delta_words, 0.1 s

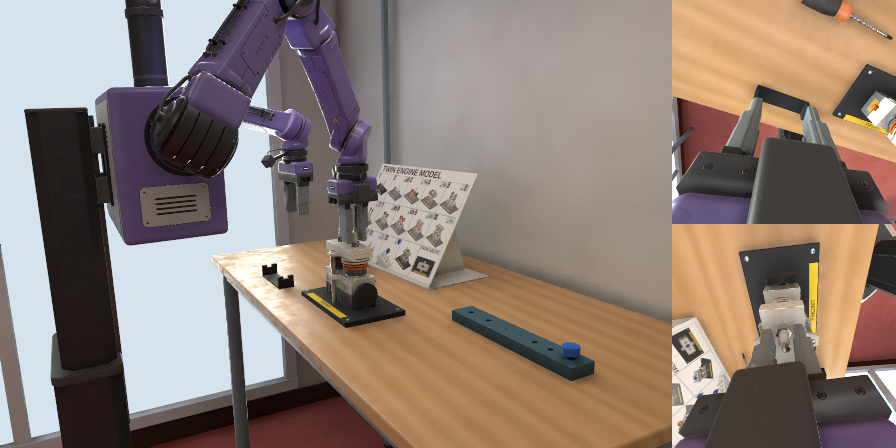R 29 253 1150, 0 100 0, -87 0 -50, 24. L -110 235 1425, 0 100 0, 58 0 -82, 50. Base. Camera 416, -1 19 98, 100 4 0

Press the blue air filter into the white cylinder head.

R up 4 near 1 tipaway 0 L right 0 B500500500
